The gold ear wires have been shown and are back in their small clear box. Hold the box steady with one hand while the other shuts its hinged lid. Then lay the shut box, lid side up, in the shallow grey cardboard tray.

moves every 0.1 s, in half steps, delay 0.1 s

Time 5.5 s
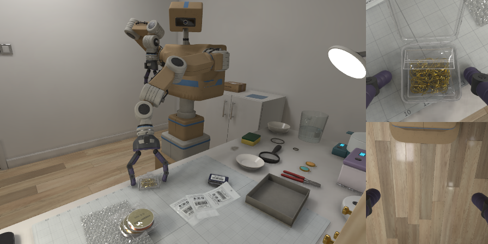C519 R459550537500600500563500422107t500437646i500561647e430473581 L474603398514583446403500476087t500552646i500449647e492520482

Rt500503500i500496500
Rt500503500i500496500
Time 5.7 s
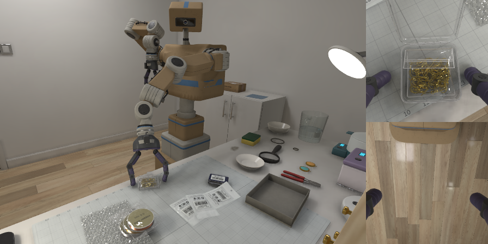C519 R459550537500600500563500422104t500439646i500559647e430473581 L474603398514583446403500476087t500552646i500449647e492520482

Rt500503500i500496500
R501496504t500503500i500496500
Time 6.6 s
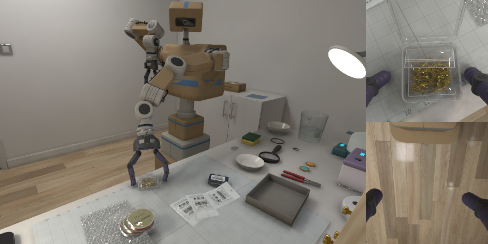C519 R459550537500600500563500422093t500439647i500549647e429472582 L474602398514583446403500476087t500552646i500449647e491519482

Ri500496500
Ri500495500
hold
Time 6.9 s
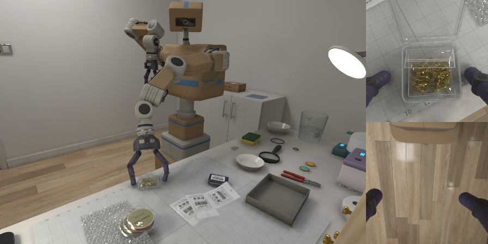C519 R459550537500600500563500422090t500439647i500545647e429472582 L474602398514583446403500476087t500552646i500449647e491519482

Ri500495500
Ri500495500
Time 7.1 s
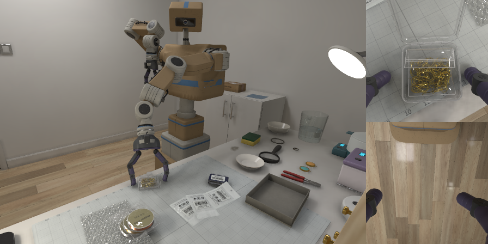C519 R459550537500600500563500422088t500439647i500543647e429472582 L474602398514583446403500476087t500552646i500449647e491519482

Ri500495500
Ri500495500
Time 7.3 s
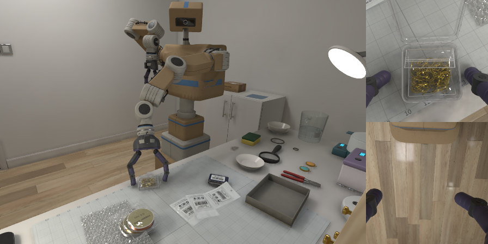C519 R459550537500600500563500422085t500438647i500540647e429472582 L474602398514583446403500476087t500552646i500449647e491519482

Ri500495500
Ri500495500 Lt500494500i500504500
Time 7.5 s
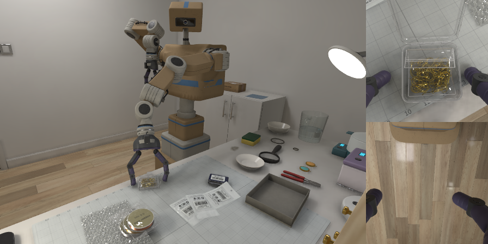C519 R459550537500600500563500422082t500438646i500537647e429472582 L474602398514583446403500476087t500552646i500449647e491519482

Ri500495500 L502498501
Ri500495500 Li500504500
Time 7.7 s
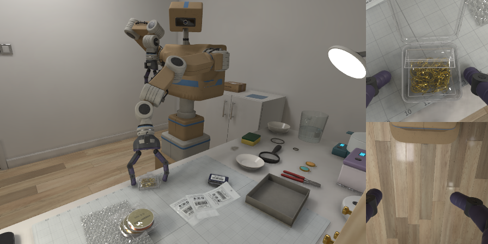C519 R459550537500600500563500422080t500438646i500535647e429472582 L474602398514583446403500476083t500550646i500450647e491519482

Ri500494500 L502498501i500505500
Ri500494500
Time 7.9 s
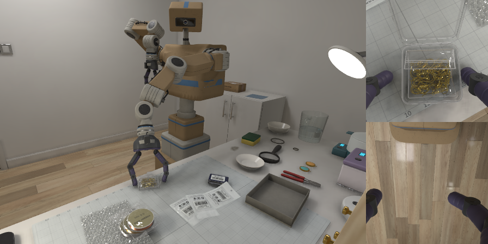C519 R459550537500600500563500422076t500438646i500531647e429472582 L474603397514583446403500476078t500547646i500452647e492520482

Ri500494500 L501496504500498500500t500499500i500505500
Ri500494500 Lt500503500i500505500
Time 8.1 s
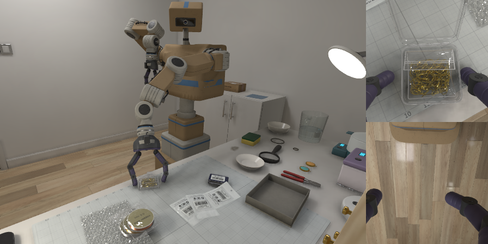C519 R459550537500600500563500422074t500438646i500529647e429472582 L474603397514583446403500476077t500547646i500454647e492520482

Ri500494500 Li500505500
Ri500494500 Li500505500
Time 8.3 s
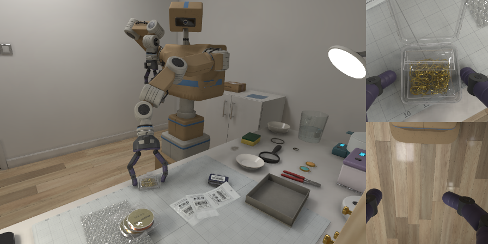C519 R459550537500600500563500422069t500438646i500524647e429472582 L474603397514583446403501475076t500548646i500456647e492520481

Ri500494500 Lt500502500i500505500
Ri500494500 Li500505500
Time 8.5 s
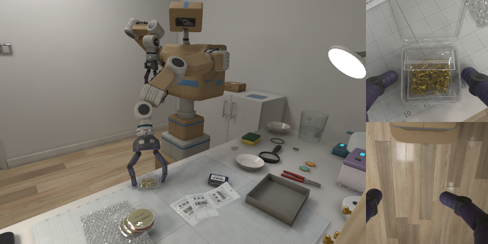C519 R459550537500600500563500422066t500438646i500521647e429472582 L474603397514583446403501475075t500550646i500459647e492520481

Ri500494500 Li500505500
Ri500494500 Li500505500
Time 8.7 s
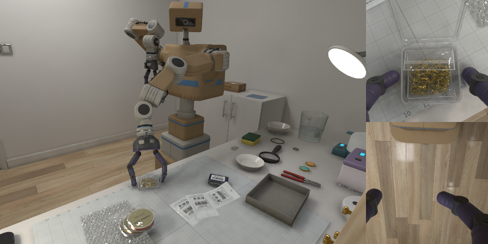C519 R459550537500600500563500422064t500438646i500519647e429472582 L474603397514583446403501475074t500550646i500460647e492520481

Ri500494500 Li500505500
Ri500494500 Li500505500
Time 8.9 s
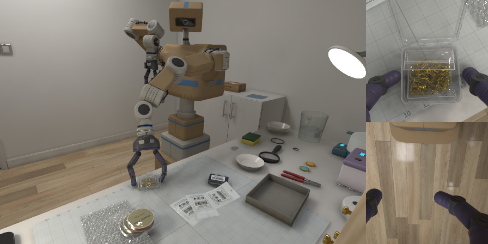C519 R459550537500600500563500422060t500438646i500515647e429472582 L474603397514583446403501475072t500550646i500462647e492520481

Ri500494500 Li500505500
Ri500494500 Li500505500
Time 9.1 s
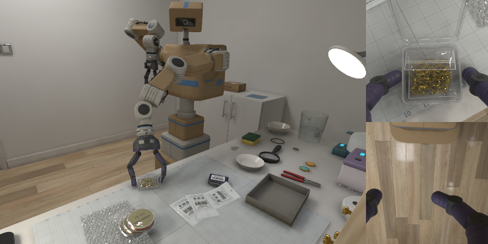C519 R459550537500600500563500422057t500438646i500512647e429472582 L474603397514583446403501475070t500550646i500464647e492520481

Ri500494500 Li500505500
Rt500510500i500497499 Li500505500
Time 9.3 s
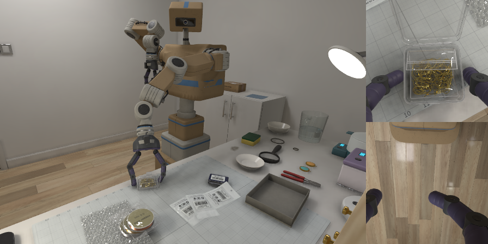C519 R459550537500600500563500422054t500438646i500509647e429472582 L474603397514583446403501475068t500550646i500466647e492520481

Rt500519500i500488494 Li500505500
Rt500512500i500497500 Li500505500
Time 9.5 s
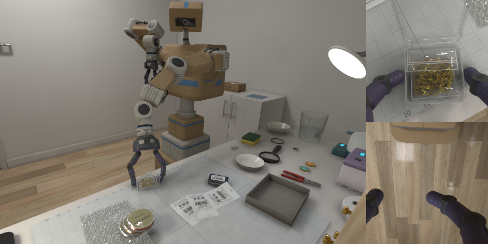C519 R459550537500600500563500422046t500443647i500506647e429472582 L474603397514583446403501475067t500551646i500467647e492520481

Rt500508500i500499501 Lt500490500i500510498
Rt500505499 Lt500481499i500522494
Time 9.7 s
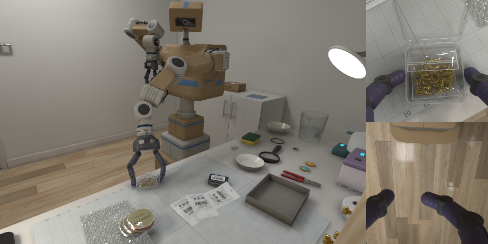C519 R459550537500600500563500422033t500453647i500502646e429472582 L474603397514583446403501475065t500550646i500469647e492520481

L503498503t500472496i500532488
Rt500504500 Lt500475497i500533488
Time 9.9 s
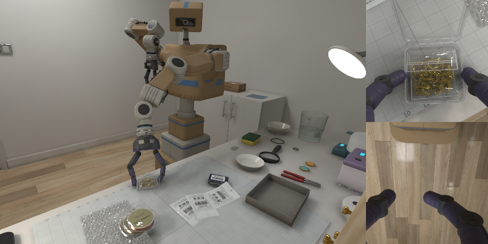C519 R459550537500600500563500422031t500456646i500503647e429472582 L474603397514583446403501475063t500548646i500469647e492520481

Rt500505500 Lt500474496i500534487
Rt500505500 Li500534488
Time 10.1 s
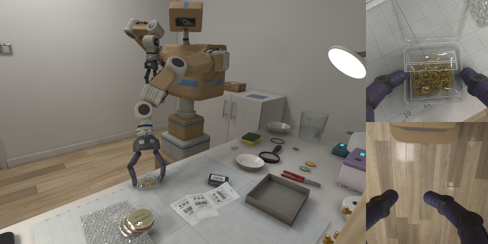C519 R459550537500600500563500422029t500458646i500503647e429472582 L474603397514583446403501475062t500547646i500469646e492520481

Rt500505500
Rt500505500
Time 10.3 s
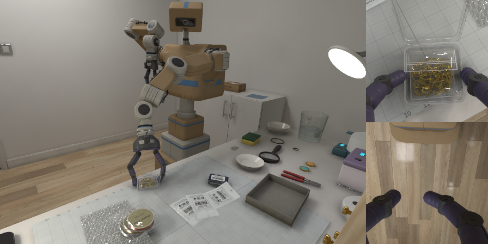C519 R459550537500600500563500422025t500462646i500503647e429472581 L474603397514583446403501475062t500547646i500469646e492520481

Rt500505500
Rt500505500 L501496504
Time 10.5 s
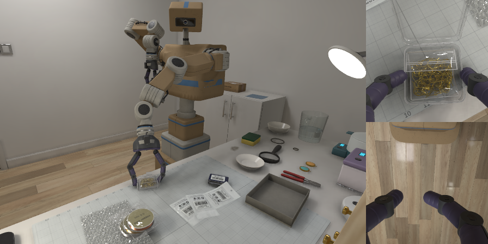C519 R459550537500600500563500422022t500465646i500503647e429472581 L474603397514583446403501475062t500547646i500469646e492520481

R498498500500502498500t500505500 L501486504
R495498495497506495500t500505500e491500504 L501474504
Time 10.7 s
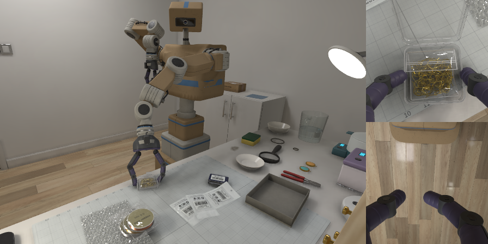C519 R459550537500600500563500422019t500467646i500503647e429472581 L474603397514583446403501475062t500547646i500469647e492520481

R492498492496510491500t500505500 L501454506
R491498488495512489500t500505500e484500508 L502438508
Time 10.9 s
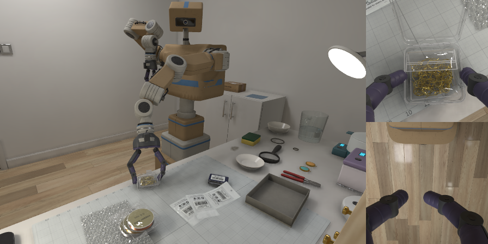C519 R458550536503600499561498420016t500470646i500503647e428472582 L474600397514583446403500475062t500547646i500469647e491518482

R488498485495514487500t500505500e484498510 L502434514500508500500
R487498481495516487500t500505500e478502512 L500438525500520500500
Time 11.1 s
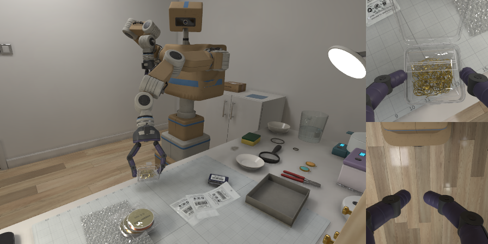C519 R457550534507600498556494418013t500473646i500503647e427472583 L474593398513583446403500476062t500547646i500469647e490513484

R487500481494518485500t500505500e473512509 L501452527500534500500
R485498481494518483500t500505500e469518510 L500468525500546500500
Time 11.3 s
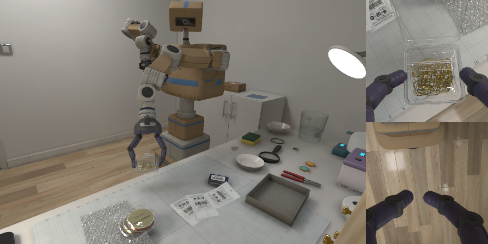C519 R456550532512599495551489414010t500476646i500503647e425472584 L474587400507583445401500486062t500547646i500469647e487508489

R484498479494518483500t500505500 L502478524500550498500
R484500479494520483500t500505500 L503480526500552498500
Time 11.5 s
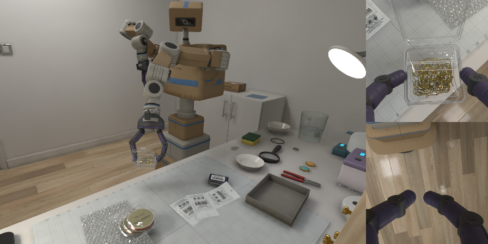C519 R454550529518598492544485411007t500479646i500503647e421474585 L473584403497583444400500505062t500547646i500469647e484504493

R487500481494518483500t500505500 L501480529500552500500e502482500
R486498479494518483500t500505500 L500482531500552500500
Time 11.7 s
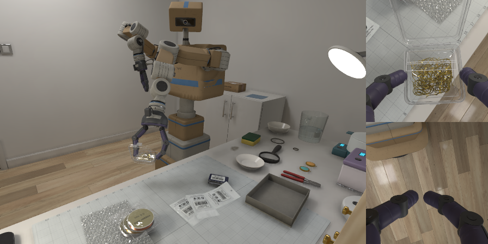C519 R452550526525596487534479408004t500483646i500503647e416478587 L473582406484583446405501530062t500547646i500469647e483501495

R484498479494518485500t500505500 L500482531500552500500
R486500479492520485500t500505500 L501482535502554500500
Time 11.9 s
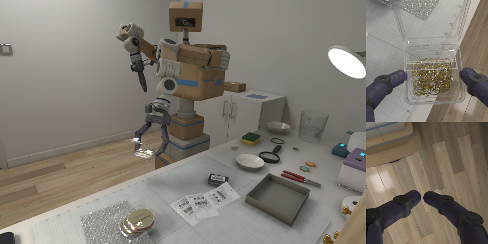C519 R451550523530594484526476407001t500486646i500503647e414480588 L473580410474583450412501548062t500547646i500469647e484500495

R486500479492520484500t500505500 L500482539502554500500
R485500481494518483500t500505500 L498482542500552502500
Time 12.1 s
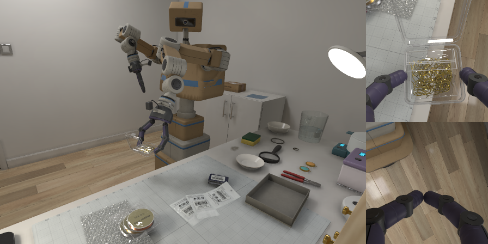C519 R449551521533592480519472406000t500488646i500504647e412482588 L472579413467583455421501561062t500547646i500469647e484499494

R485500481494518485500t500505500 L498482550502554501500
R487498481494518485500t500503499i500497498 L498482556502554500500e522476474
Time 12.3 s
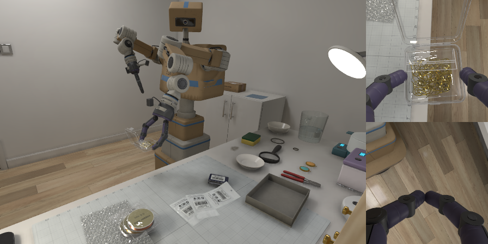C519 R447551517538589474509469405000t500491647i500505647e408486590 L472577419456583465438501579062t500547646i500469647e487497490

R487498481494518483500t500504498i500494497 L495482569502552500500e524460479
R485500481494518483500 L493482586502554500500e525450485
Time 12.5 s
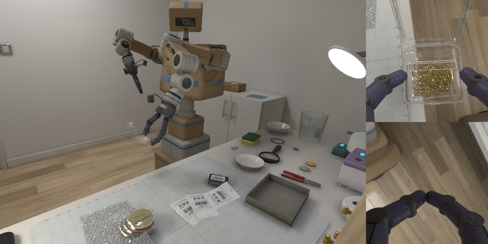C519 R446551515541586470500467406000t500491646i500505647e406489591 L471575426450583474455501589062t500547646i500469647e489493489

R485500481494520483500 L491482595502554500500e525444494
R487498481492520484500 L488480598502552500500e524446498
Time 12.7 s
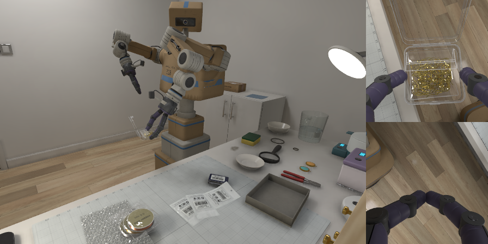C519 R445551513544583466494465406000t500492646i500505647e405491592 L470574434447583481469502595062t500547646i500469647e490490489

R487500481492518485500 L488482600504552499500e525446502
R487500481494518485500 L489482602504552499500e520454507
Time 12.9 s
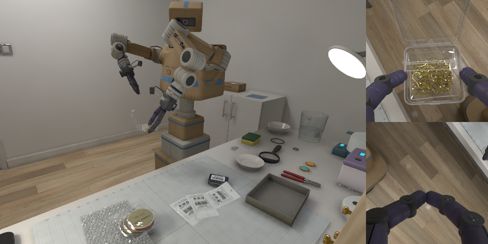C519 R443551509546579459483463409000t500492646i500505647e402495593 L469572447444583494492502600062t500547646i500469647e494480490

R487500481494518483500 L489482604502554500500e510464516
R487500481494518483500 L489482602501554498500e507470519
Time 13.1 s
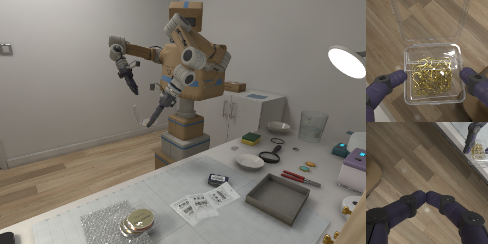C519 R442551507548576456476463410000t500492646i500505647e402497594 L468571456444583502506502600062t500547646i500469647e494478490

R489500482495516487500i500495498 L489482602503552497500e504472522
R492498485495514489500 L488482600504550499500e504474524
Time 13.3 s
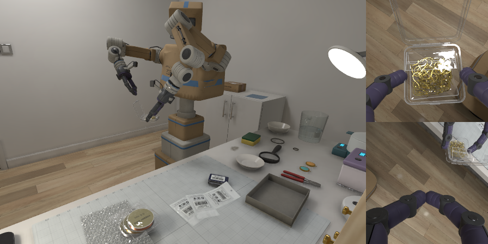C519 R440551505549572451468463413000t500492646i500505647e400500595 L467569467446583513526502597062t500547646i500469647e495474493

R493498489496512491500t500503499 L491484585502544500500e498482525
R494498491496510493500 L495486567501536498500
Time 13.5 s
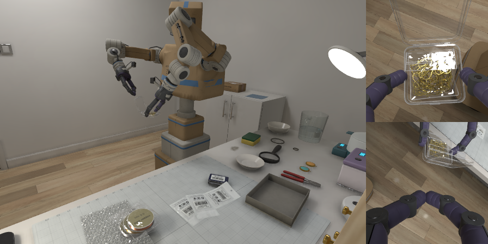C519 R439551503550569447461463416000t500492646i500505647e399503596 L465567479449583524546502589062t500547646i500469647e495470498

R497498495497506495500 L497490544501524498500
hold
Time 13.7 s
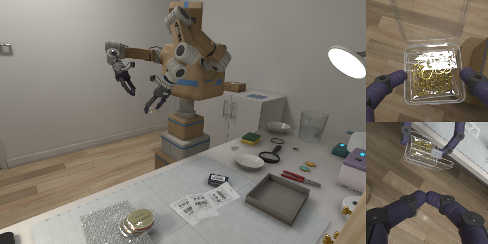C519 R438551502550567445459463417000t500491646i500505647e399504596 L465566484452583528553501585062t500547646i500469647e494470500

Rt500502498i500496498
hold
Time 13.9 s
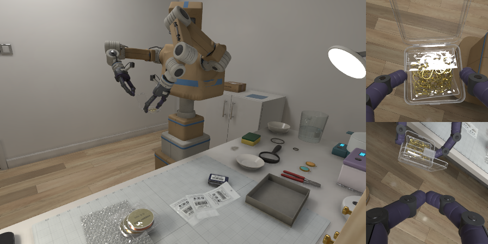C519 R438551502550567445458463417000t500491646i500505647e399505596 L465566485453583530555501584062t500547646i500469647e494470501

hold
hold
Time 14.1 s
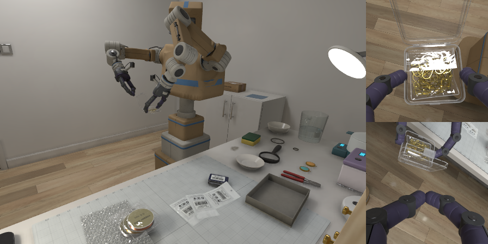C519 R438551502550567445458463417000t500491645i500504646e399505596 L465566484453583530555501584062t500547646i500469647e494470501

hold
L500500502
